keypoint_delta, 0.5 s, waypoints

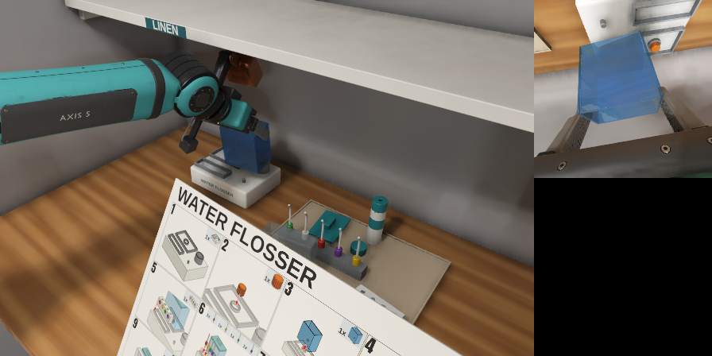R -45 425 808, 37 68 63, -86 0 51, 85. Camera 1456, 0 56 83, 100 0 0

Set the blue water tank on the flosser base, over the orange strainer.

R463504603492523460514522476
